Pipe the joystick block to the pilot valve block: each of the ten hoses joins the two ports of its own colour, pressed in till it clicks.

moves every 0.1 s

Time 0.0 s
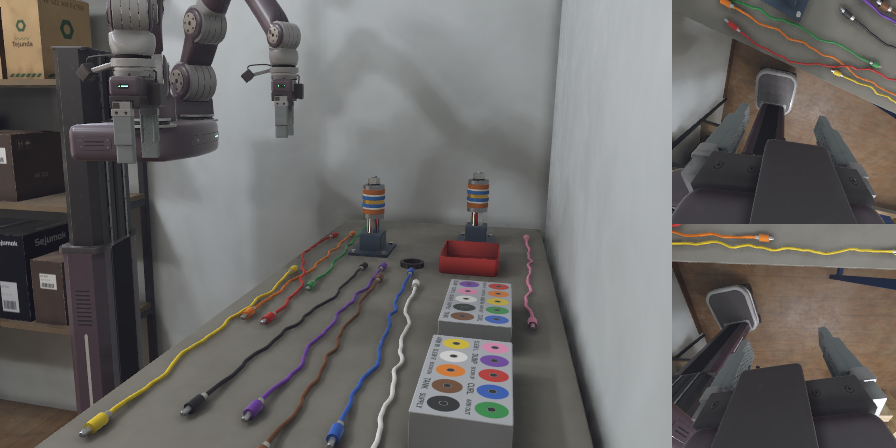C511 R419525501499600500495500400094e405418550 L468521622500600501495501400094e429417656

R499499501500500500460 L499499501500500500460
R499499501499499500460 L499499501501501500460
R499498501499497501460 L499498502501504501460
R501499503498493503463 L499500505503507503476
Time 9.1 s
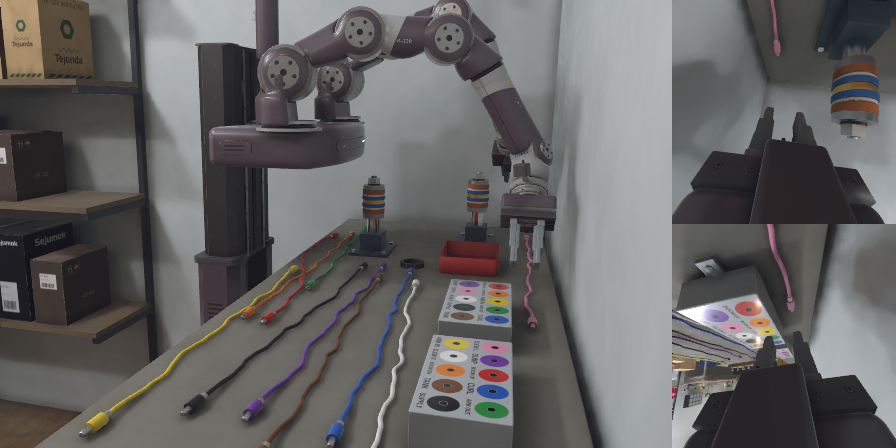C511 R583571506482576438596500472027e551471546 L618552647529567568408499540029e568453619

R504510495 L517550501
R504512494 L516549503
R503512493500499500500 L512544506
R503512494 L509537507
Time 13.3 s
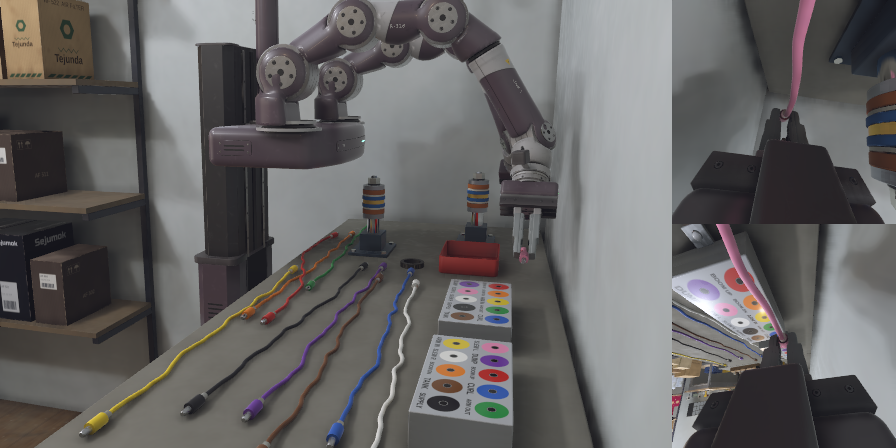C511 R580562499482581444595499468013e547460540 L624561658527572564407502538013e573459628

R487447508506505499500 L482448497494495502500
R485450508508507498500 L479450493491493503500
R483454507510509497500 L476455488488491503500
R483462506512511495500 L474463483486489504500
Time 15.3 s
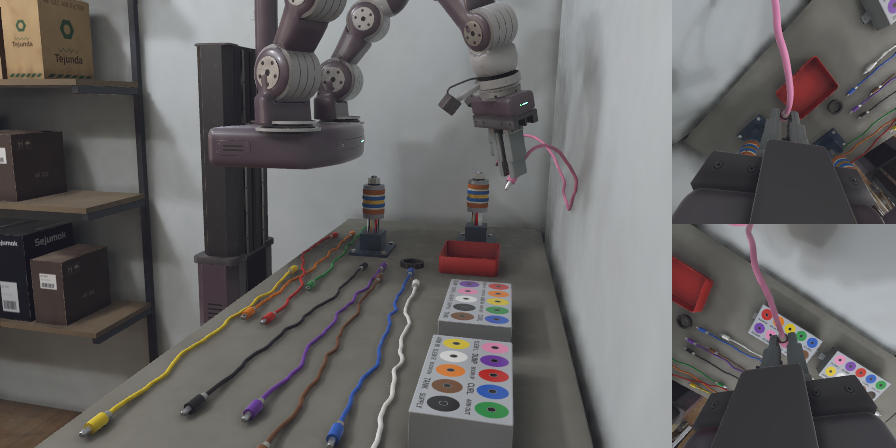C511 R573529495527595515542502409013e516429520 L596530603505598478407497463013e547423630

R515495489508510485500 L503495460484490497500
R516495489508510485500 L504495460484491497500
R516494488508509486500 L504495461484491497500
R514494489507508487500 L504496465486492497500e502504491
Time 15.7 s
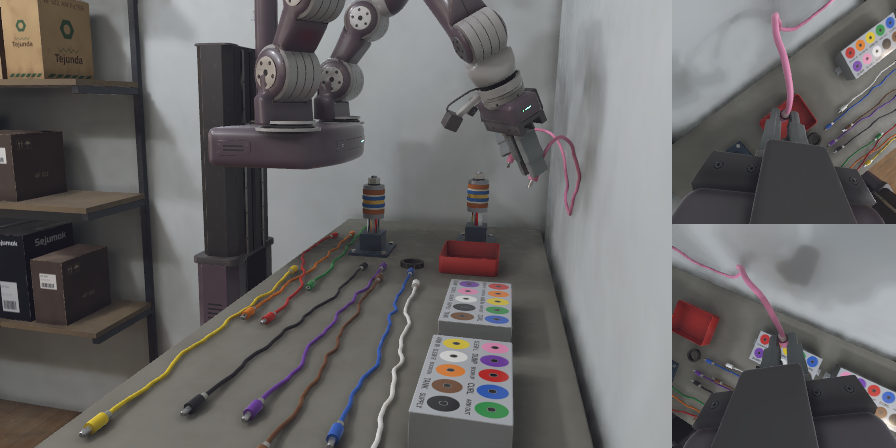C511 R580528490548585520530506405013e514432514 L597528586513590460413491452013e546424627

R512495490506507488500 L504496470488494497500e502504491
R509496493504506491500 L503496478491495497500e501503494
R507497496503504493500 L502497485493496498500e501503495
R503497499 L501497492
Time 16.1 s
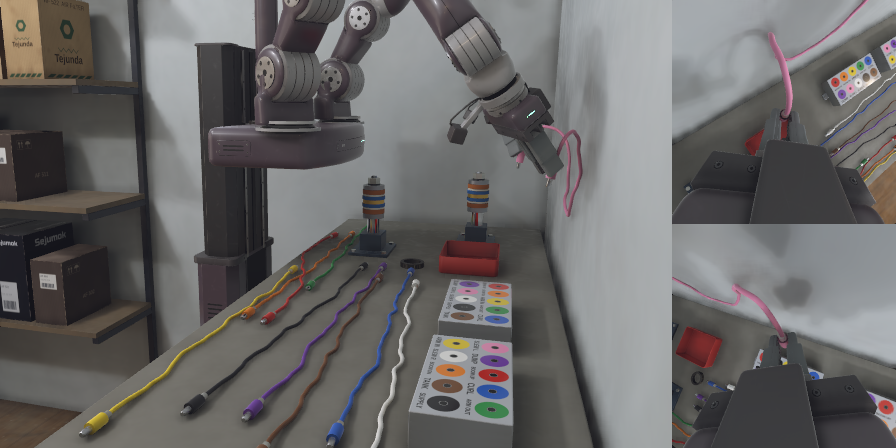C511 R585527486560577521522510403013e514435511 L599527576520584450417487446013e547425624

L500498498498500499500
hold
hold
L499499501
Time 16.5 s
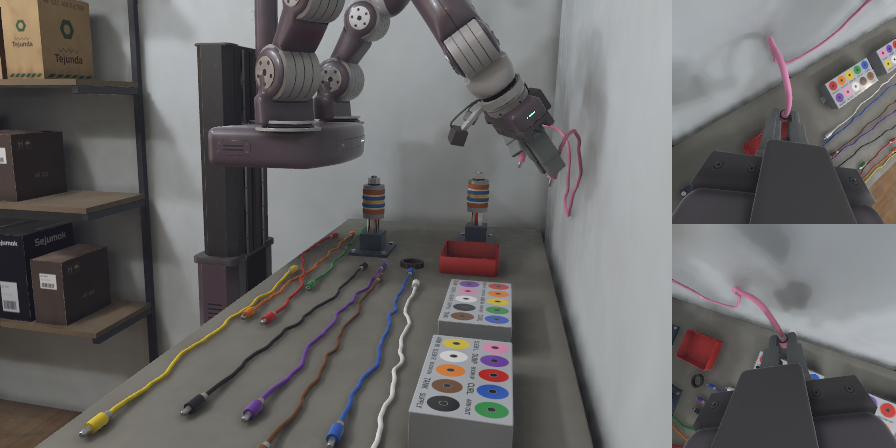C511 R585527486561576522522510403013e514435511 L599527575521583448417487446013e547425624

hold
R499498503
R499499504
hold
hold
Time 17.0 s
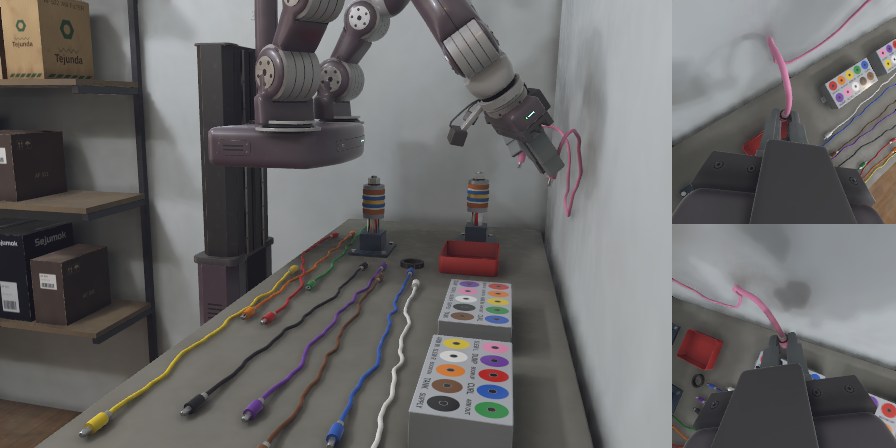C511 R585527486561576522522510403013e514435511 L599527575521583448417487446013e547425624

hold
hold
B496495500
B490488500
B482478500
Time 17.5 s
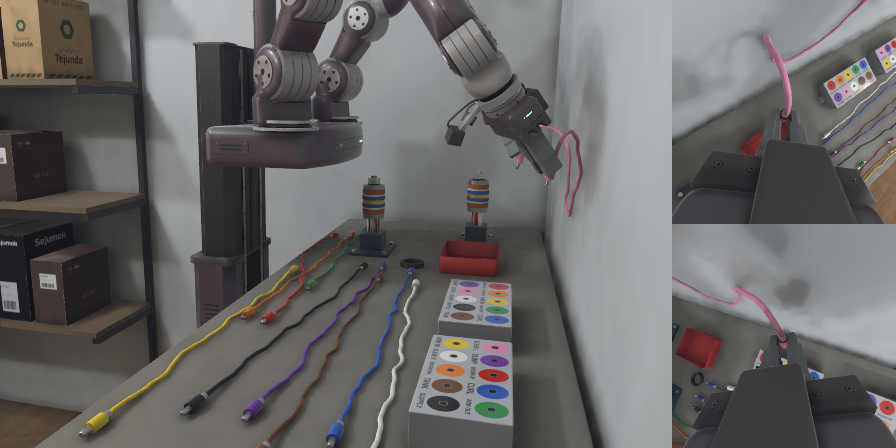C511 R583527485561576521522509403013e512435510 L597528574520583448417487446013e544425622

B475470500
R495498497501500499500 B469462501
B464456501
B461451501
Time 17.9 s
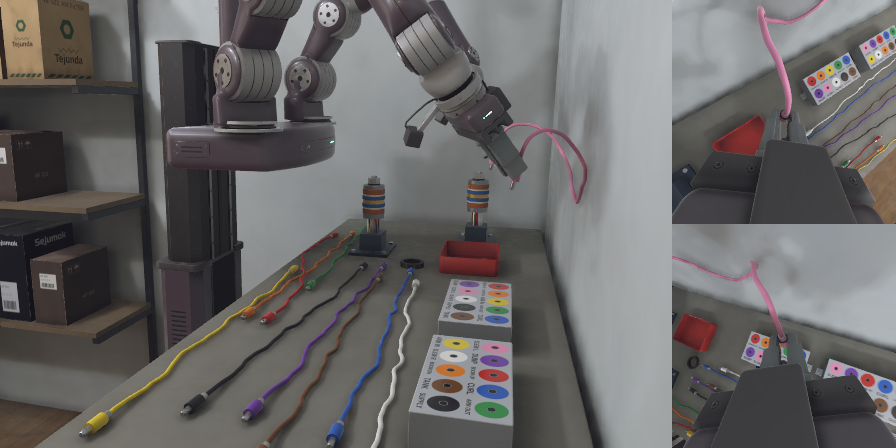C511 R564526472561576522523510403013e496435499 L578527561521583448417487446013e528425611

B458449500
B458448500
R499499501 B458448501
B459450501
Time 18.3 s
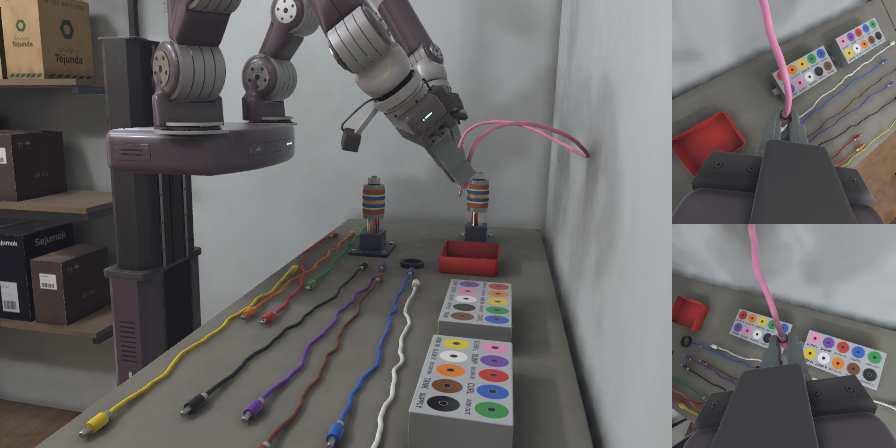C511 R542527456561576522523510403013e473435482 L555527544521583448417487446013e506425595

B462454500
B466459500
B472465501
B478473501
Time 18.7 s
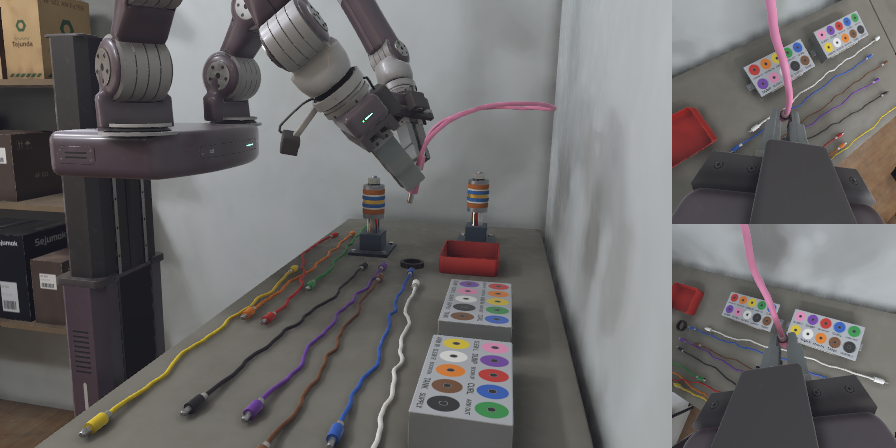C511 R524527443561576523523510403013e455435469 L537527532521583449417488446013e487425582

B486482500
B493491500
hold
hold
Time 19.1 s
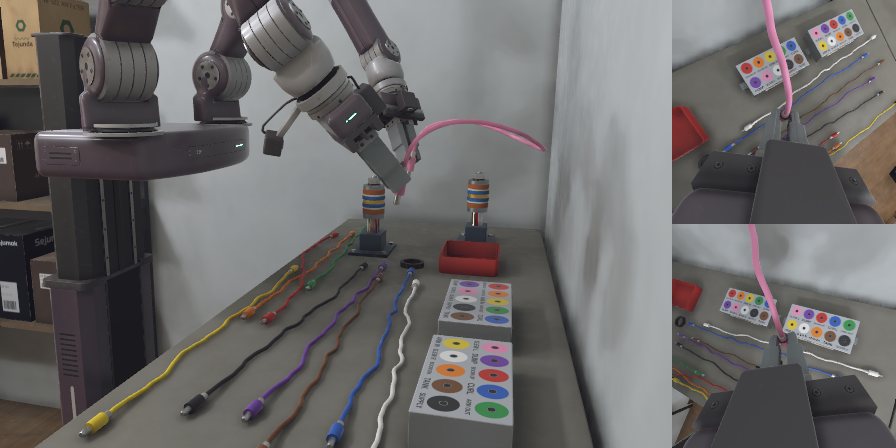C511 R521527441561576523523510403013e450435465 L534527530521583448417487446013e482425578

hold
hold
hold
hold
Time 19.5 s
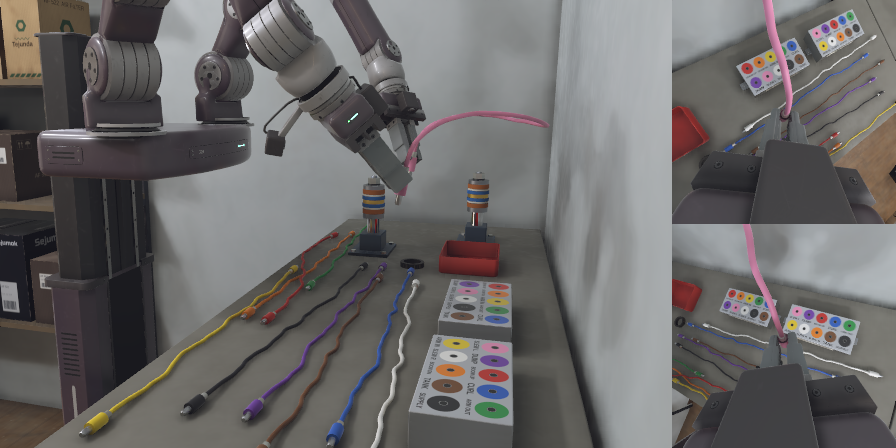C511 R521527441561576522523510403013e450435465 L534527530521583449417487446013e482425578

hold
hold
hold
R500500501 L500500501
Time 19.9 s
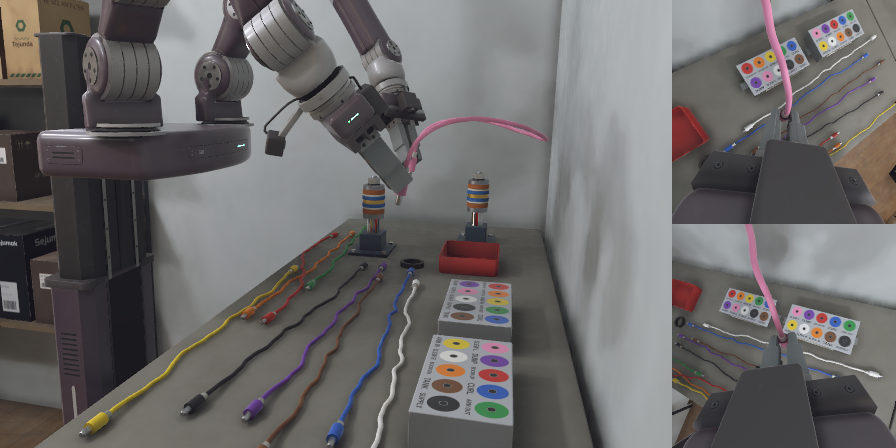C511 R521527441561576522523510403013e450435465 L535527530521583448417487446013e482425578

R502505500 L502505500
R506511500500500499500 L505511499500500499500
R513519500499500498500 L511519496499500498500
R519526500499500498500 L515525493499500498500
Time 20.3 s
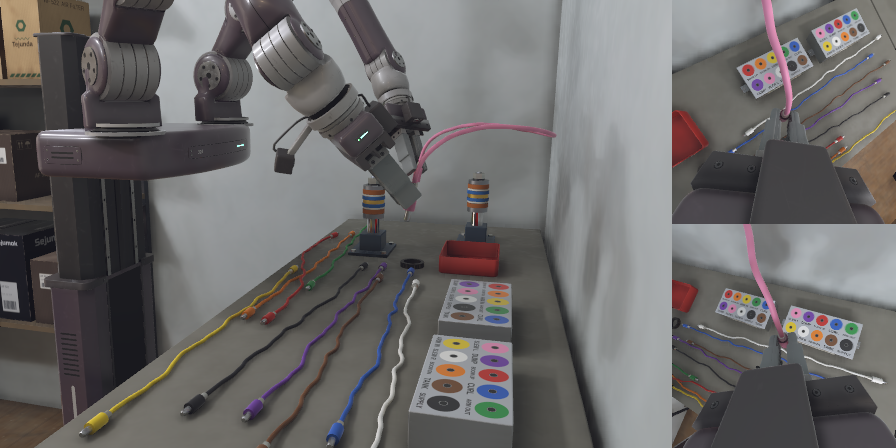C511 R525533441562575523524510403013e453439463 L538534528522583448417488446013e486429577

R526532501499501497500 L520532488499500497500
R531536503499501496500 L523535483499500496500
R534537504498501496500 L524536479499499496500
R535537505498500495500 L524535477498499496500
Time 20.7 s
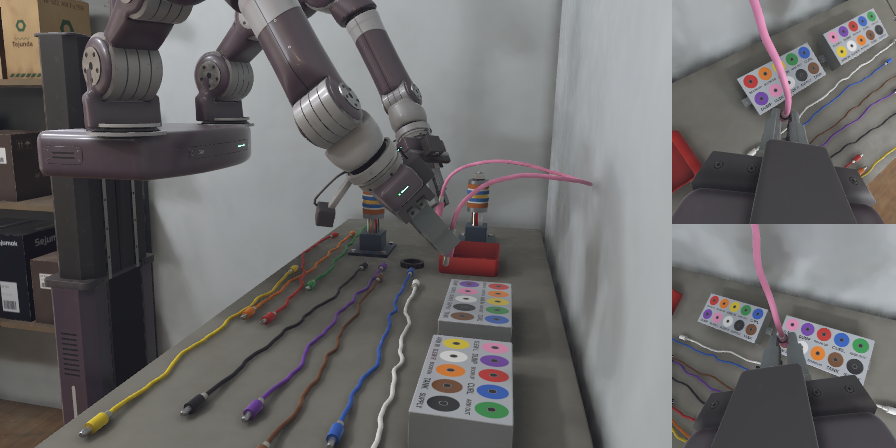C511 R538549442565573522524508403013e462454461 L548549520525581447416491446013e495444571

R535536506498500495500 L522535476498500495500
R533535506498501494500 L521535477498500494500
R529532505497501493500 L518533480498499493500
R522529504497501493500 L515529484498499493500
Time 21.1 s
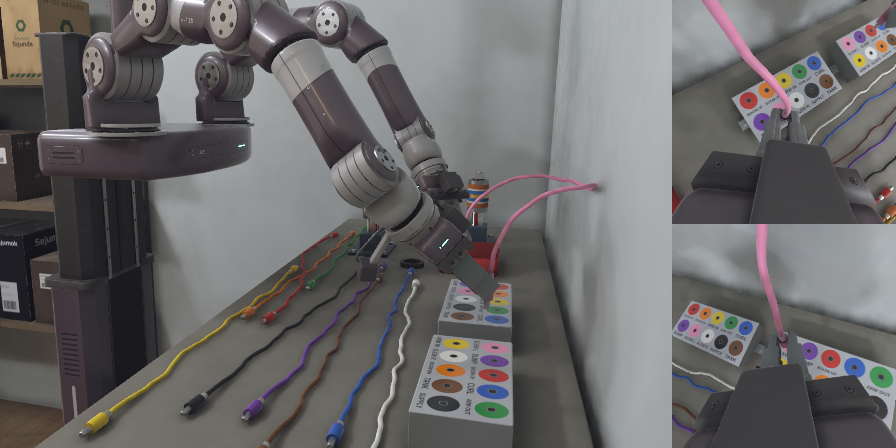C511 R552564444571568520524503403013e470472461 L556564511531578445416496446013e500462564

R515522503498501494500 L510522490498499494500
R509515503498501495500 L506515494498500495500
R504506502 L502507498499500496500
R501501501499500498500 L500502500
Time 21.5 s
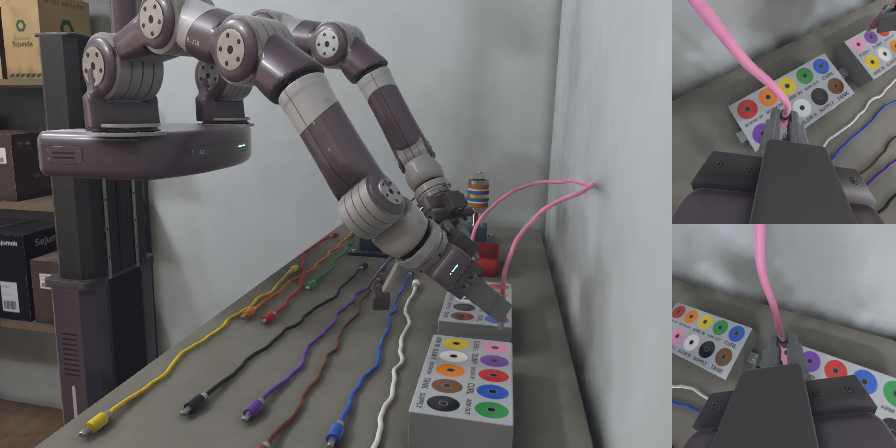C511 R555570444574564518524500403013e472482462 L559570508536575444416500446013e500472562

hold
hold
hold
R499498502
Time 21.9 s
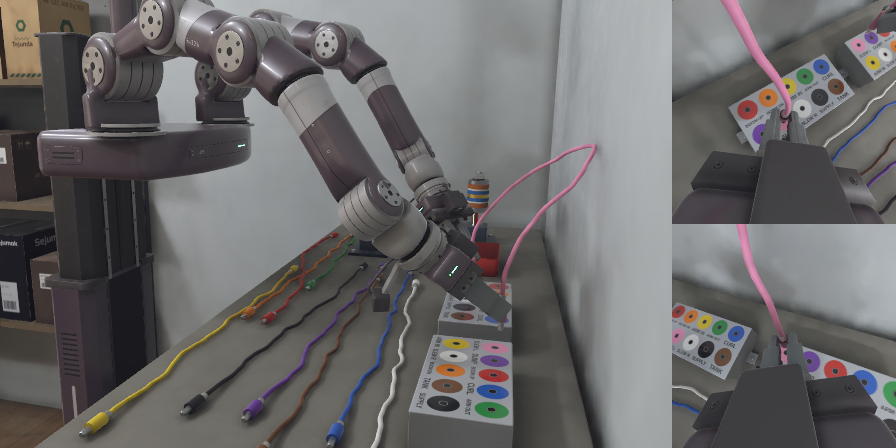C511 R555570444575564518524500403013e472483462 L559570508536575444416500446013e500472562

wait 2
L499499502
hold
L499499502
hold
R498500501 L498500501
R497504502501500501500 L497502500
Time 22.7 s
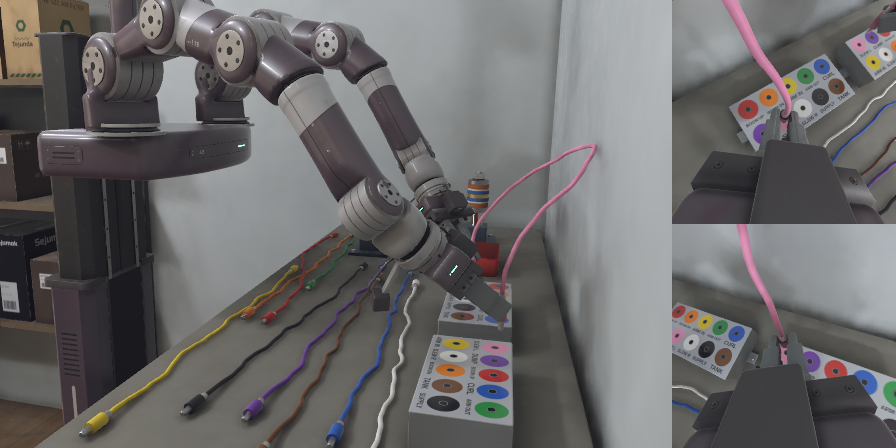C511 R555570444575564518524500403013e472483462 L559570508536575444416500446013e500472562

R496507502 L496504500
R496508502501500501500 L496506500500500501500
R496508502500500501500 L497506500
R498507502 L498505501
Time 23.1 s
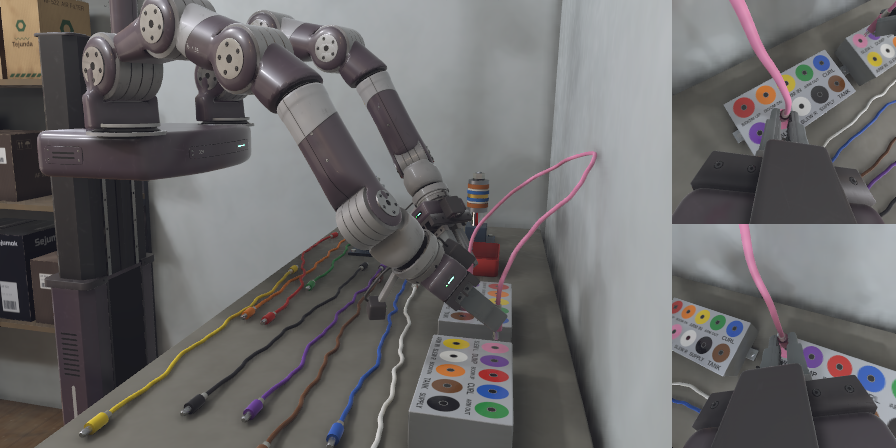C511 R554574445573565519524502403013e472486462 L558572507535575444416499446013e500474562

R499505502 L498505502
R499504502 L499504502
R499504501 L499503501
R499503501 L499503501
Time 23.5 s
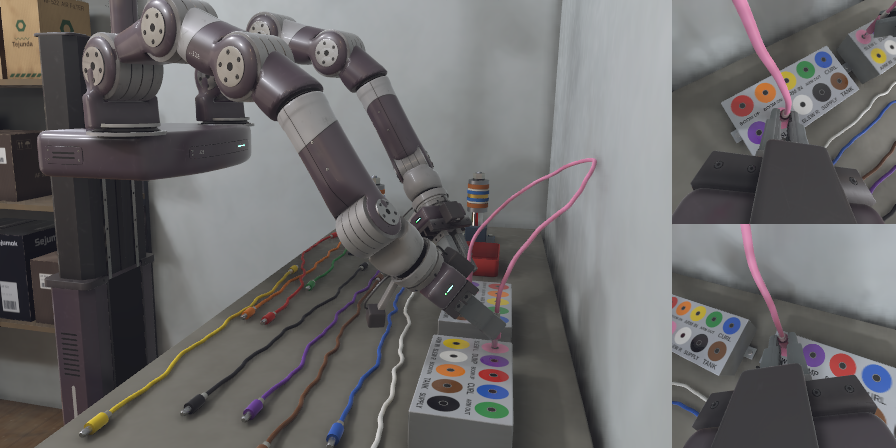C511 R554577445573565519524501403013e472488462 L558575507535575444416499446013e500476562

R499503501 L499503501
R498503502 L499503502
hold
L499502502
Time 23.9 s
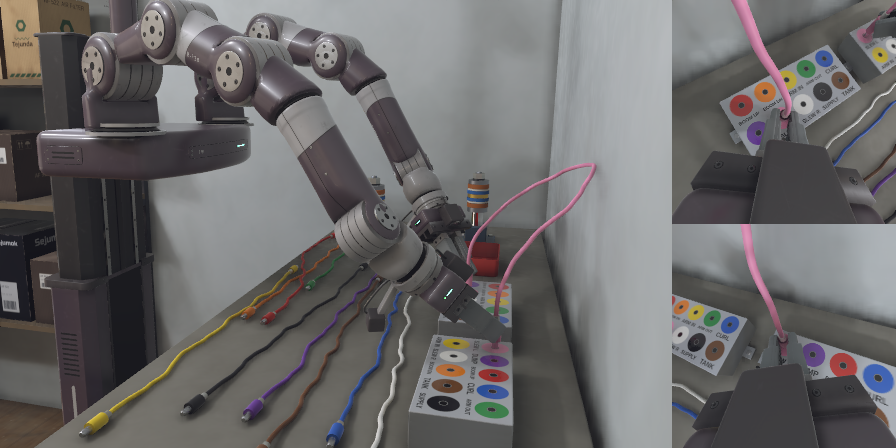C511 R554578445574565519524501403013e472489462 L558576507536575444416499446013e500477562

Le502501498
hold
hold
hold
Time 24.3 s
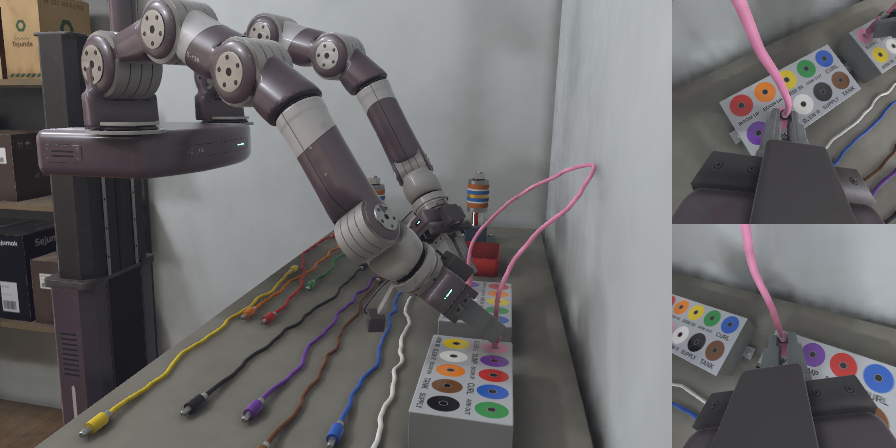C511 R554578445574565519524501403013e472490462 L558576507535575444416499446013e500477561

R498505502500500502500 L498505502501500500500
R498509502500500503500 L497509502502500501500
R497512502500500503500 L497512502
R497512503500500503500 L497512503503500502500
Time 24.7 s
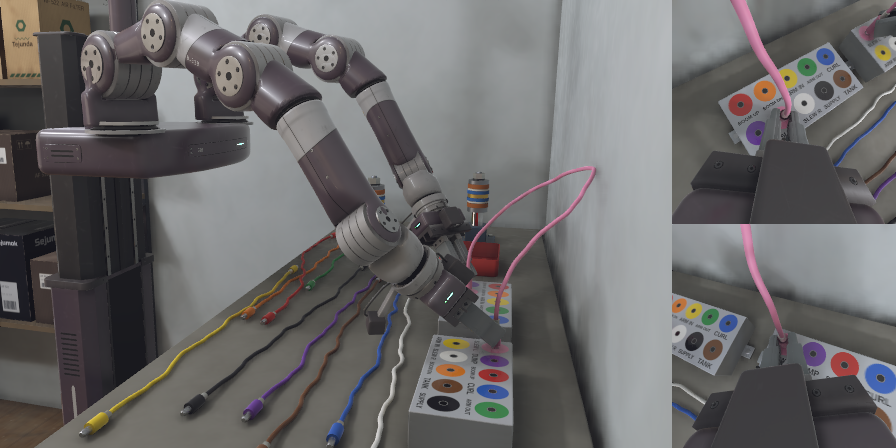C511 R554579445573565519524501403013e472491462 L558577507536575444416500446013e501479561

R496514503 L496514503
R497516503500500504500 L496516503503500503500
R496517503 L496516503
L496515503
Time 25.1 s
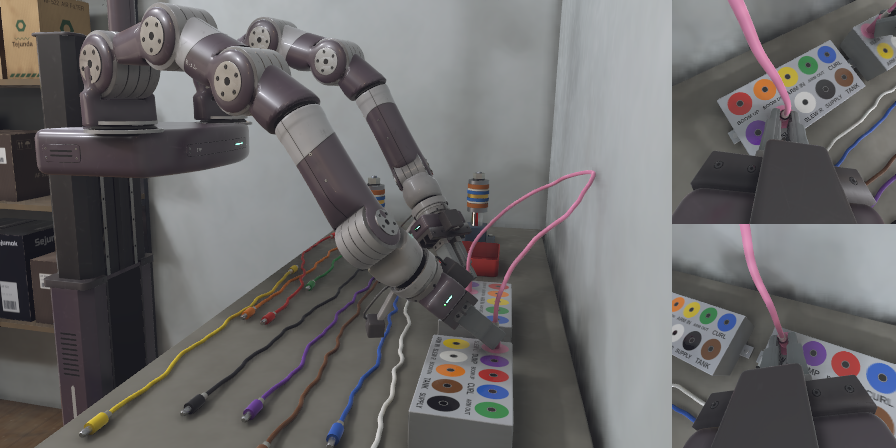C511 R554580445573565519524501403013e472493462 L558578507535575444416499446013e501480561

hold
R496513503 L496513503
hold
hold
R497509503 L497509502
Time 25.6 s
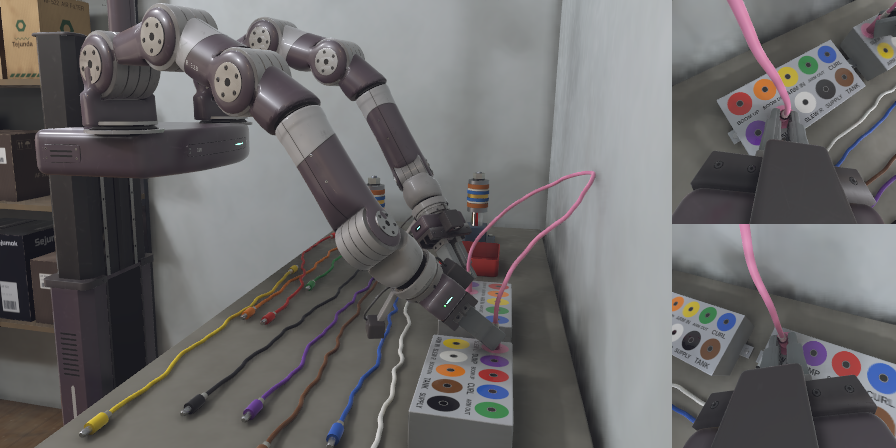C511 R554580445573565519524501403013e472493462 L558578507535575444416499446013e501480561

R498505502500500502500 L497505502502500501500
R498502502500500501500 L498502502501500500500
R498499501501500500500 L498499501500500499500
R499498501 L498498501
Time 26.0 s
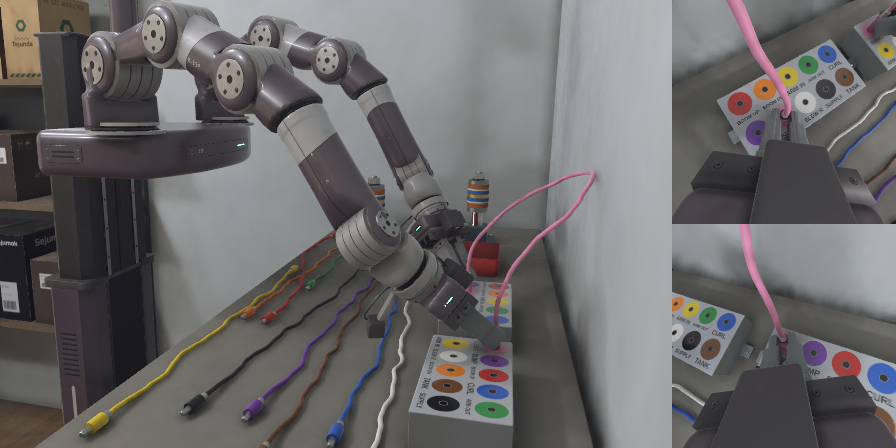C511 R554580445573566519524502403013e472492462 L558578507535575444416500446013e500479561

R499497501500500499500 L499497501499500500500
hold
hold
R499497501500500500510 L498497501499500499510
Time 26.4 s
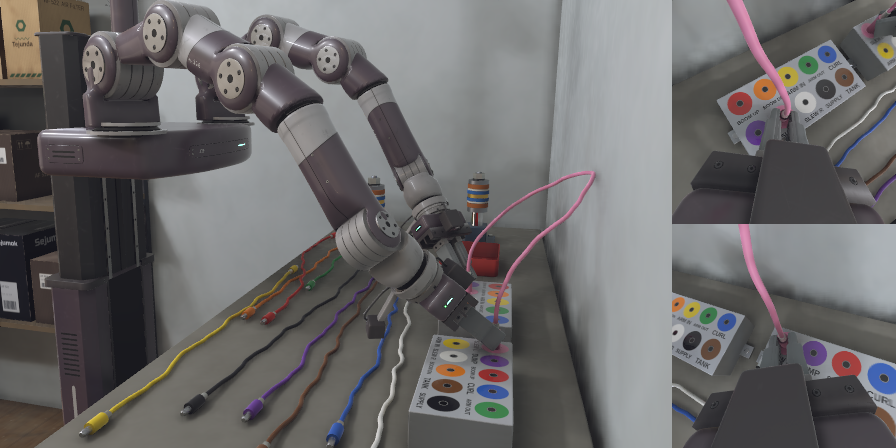C511 R554580445573565519524502403013e472492462 L558578507535575444416499446013e500479562

R499497501500500500509 L498497501500500499509
hold
hold
hold
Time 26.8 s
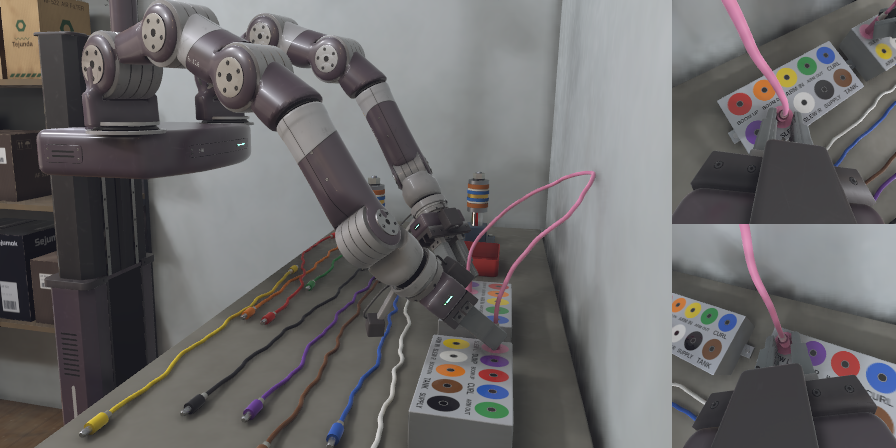C511 R554580445573565519524502403022e472491462 L557577507536575444416500446022e500479561

R496496501 L498496504
R490491500 L495490508
R481484497499500500500 L490482515
R473478495499500501500 L486475520501501501500
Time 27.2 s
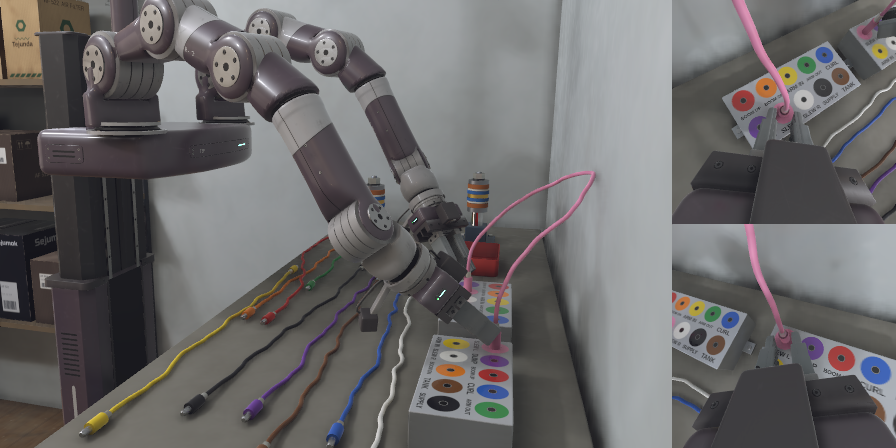C511 R550577444573566519524502403022e470486461 L556574510536575444416500446022e499474563

R466472494498499504500 L482468526503502502500
R460469494497497508500 L479464531506503503500
R457473499496496512500 L474468536509504505500
R457481508495495515500 L470477540511505506500
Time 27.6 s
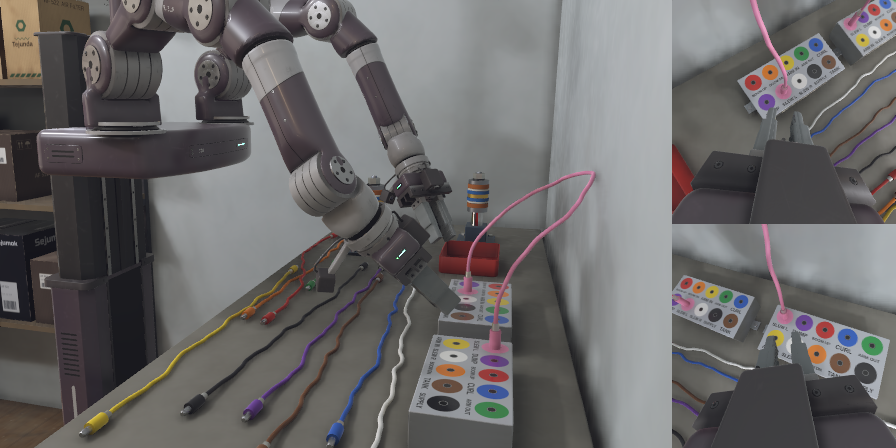C511 R535565441566573518527500404022e463468459 L548560522531580449414501449022e495456569

R459490517494493517500 L467488543513507507500
R461496522493492518500 L465496544514508507500
R462501525493492519500 L465501543514508507500
R463503528493492518505 L464503543514508507507
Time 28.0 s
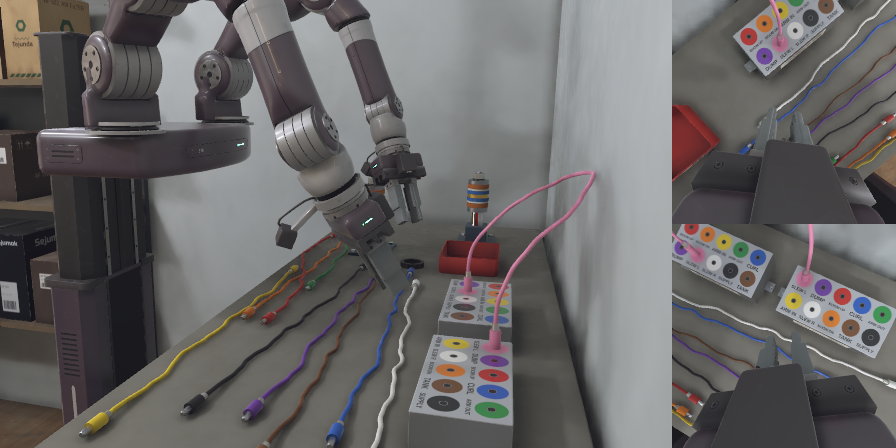C511 R518563449545588516536498407022e461454464 L534557540518591462409501458022e493443575

R465504529492492518500 L465505543514508507500
R466505529492492518500 L466506544515509506500
R470505529492491517500 L469507545515509505500
R472506529492491517500 L472507545514509505500
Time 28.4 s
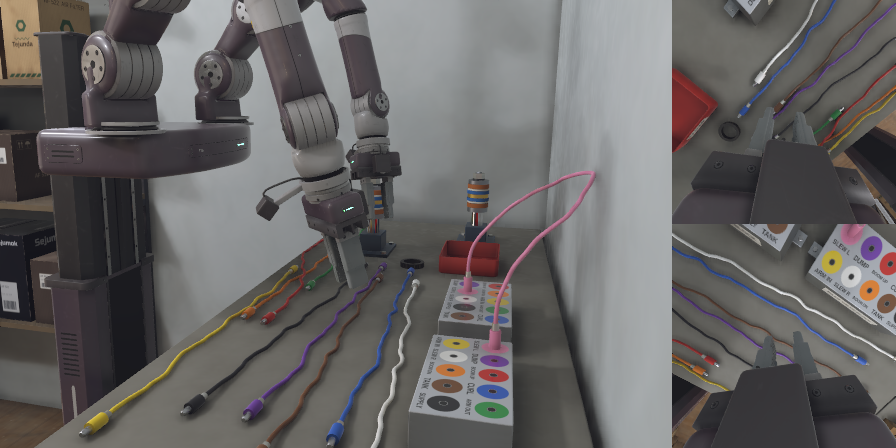C511 R505564460521597509548498412027e464446472 L521559557507598480405501470029e493437578

R476505526493491516500 L476507543513509505500
R482504523493492513500 L481506539512508504500
R485503520493492512500 L483506535511508503500
R487502519494493511500 L485505533511507502500
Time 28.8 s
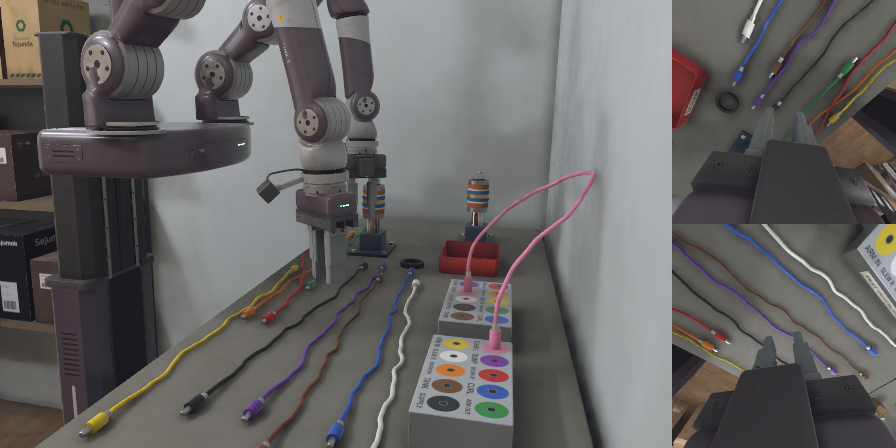C511 R497566470502600500558499419027e471443480 L513561573500600496402499482029e496436581

R489501517494493509500 L487505531510507502500
R490502517494493509500 L490504530509507501500
R490502520493492510500 L491503535511508501500
R490502523491491511500 L490504542513510501500
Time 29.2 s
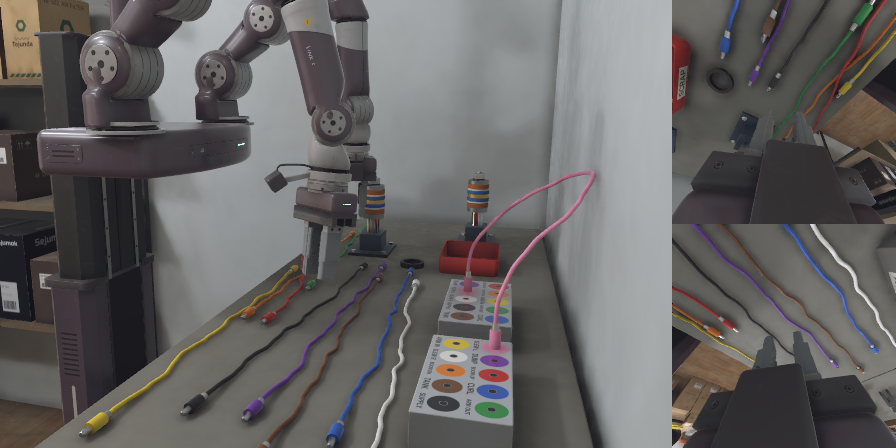C511 R493567477489599491567501426027e474444489 L508563586498600510400499493029e497437584

R490503526490490512500 L490505548515511501500
R491503528489489512500 L490505551515511500500
R492503529489489511500 L490505552515511499500
R491502529488489511500 L490504552516512498500
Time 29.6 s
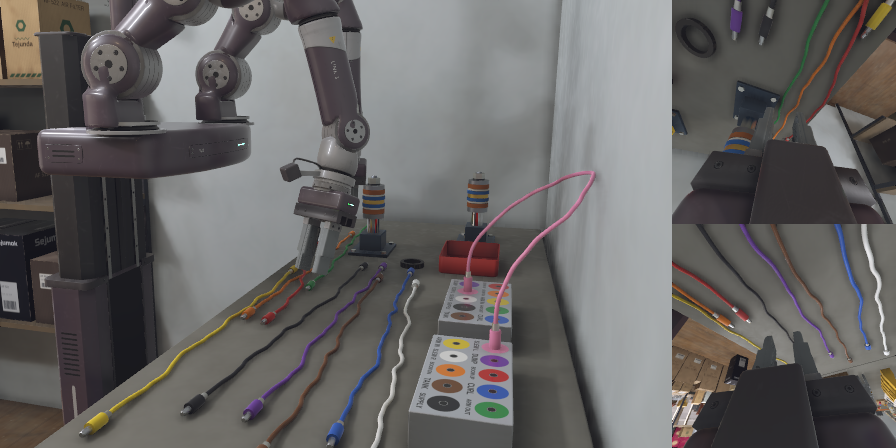C511 R490568489476593473577502437027e479449505 L504565607500596529400498508029e494441591

R489502529488489510500 L489504553517512497500
R489502530488489509500 L488504554517512496500
R487503531487490508500 L485504554516511496500
R484503531486490508500 L483503555516511495500
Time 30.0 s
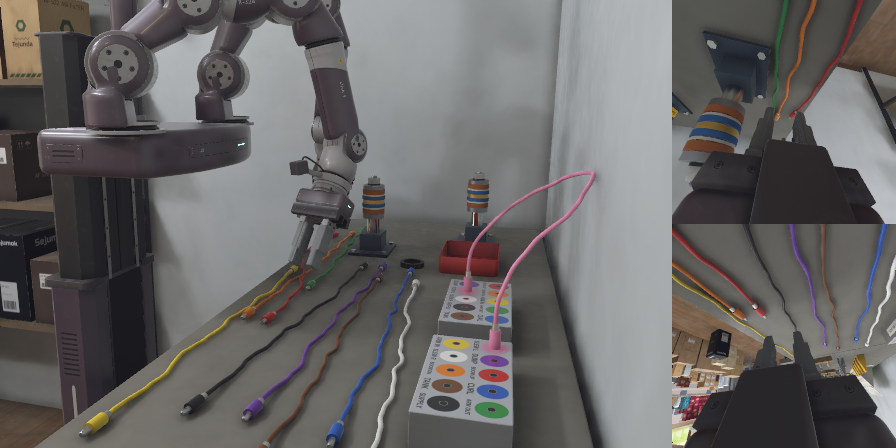C511 R485569501470582451586502449027e480456524 L499567629511587549403498524029e489448601

R482506528487491507500 L483507554515510494500
R481512522488492505500e499527540 L485514550514509494500e481534534
R483520512491494503500 L489521542511506495500
R486526501494497502500 L494526532508504496500
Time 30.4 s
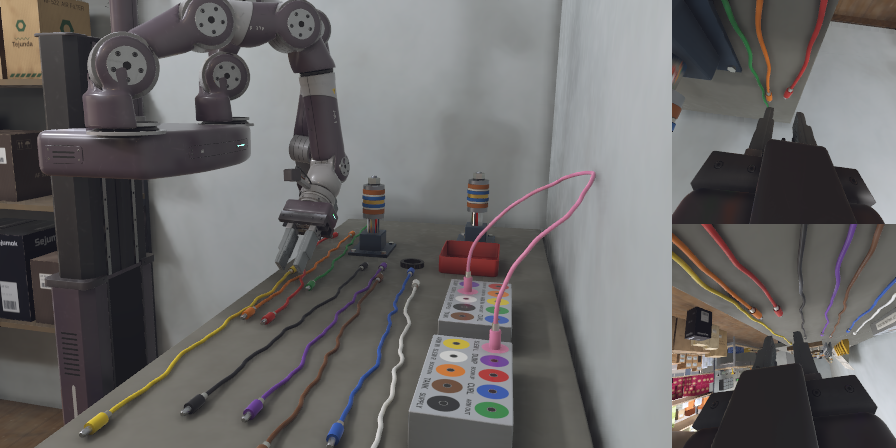C511 R478574511471569434592500460027e479467541 L494574650523576561407500536029e483461615

R491526494497499501500 L498525521505502498500
R494521492 L500521512
R496513494 L501513506501501499500
R497505497
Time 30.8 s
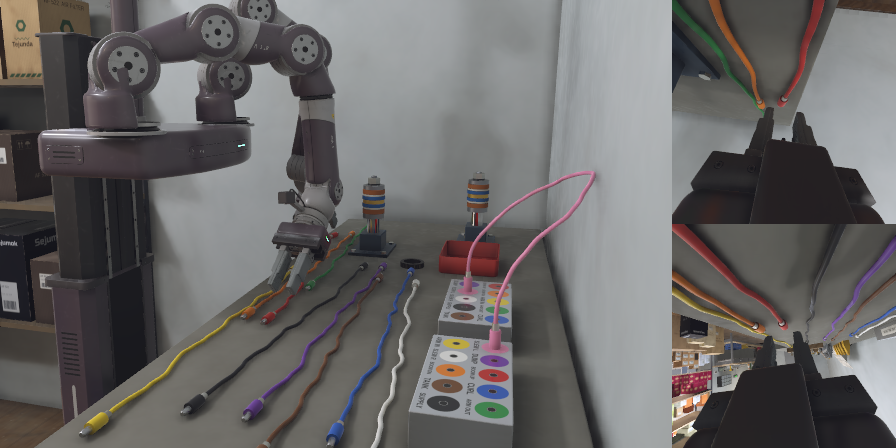C511 R476583509470567432592500461027e480476542 L494583657526572564407500538029e483472621

hold
hold
hold
hold
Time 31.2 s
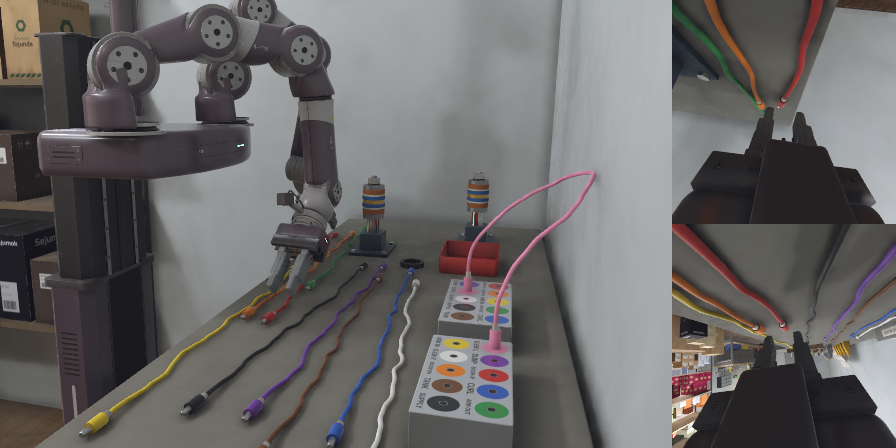C511 R475584509471567432592500461027e480476542 L494583657526572564408500538029e482472622

hold
R499500498 L499499498
R499500497 L499499498
L499499498
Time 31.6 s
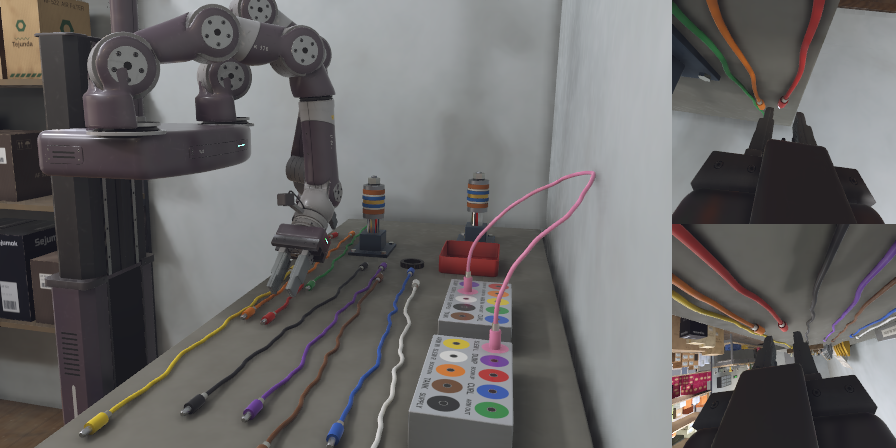C511 R475584508471567432592500461027e481476541 L494583657526572564408500538029e483472621

R499499499
hold
R499499499500499500500 L499499500
R497503495499498500500 L501502503500499500500
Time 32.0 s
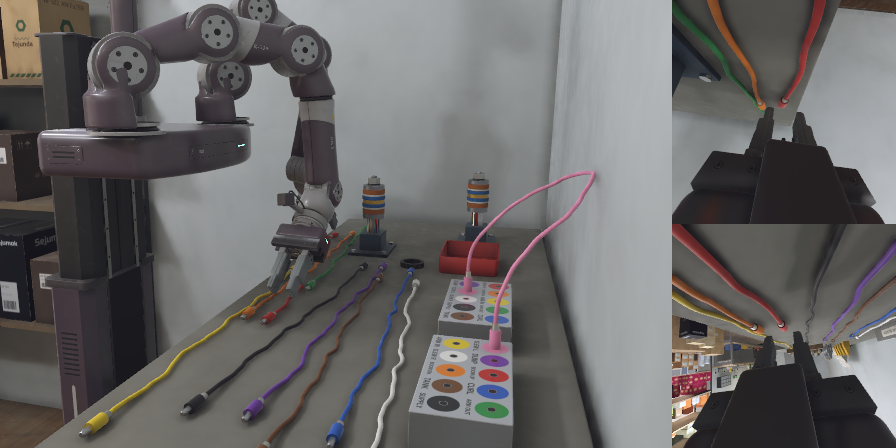C511 R475584508471567432592500461027e481476541 L494583657526572564408500538029e483472621

R494507490499497500500 L502506506
R492511486500496500500 L504509509500498500500
R491512485500495499500 L505510511
R492511485500496499500 L505510511
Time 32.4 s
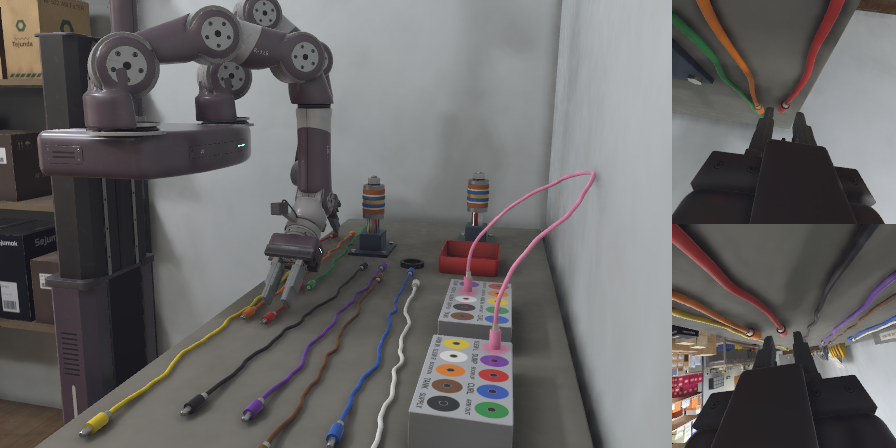C511 R473588503475567430594500466027e481480540 L496587661525572564407500536029e483476624

R493510487 L503510510501499500500
R495509490 L502508507
R497507493 L501507505
R498504496 Le494504501
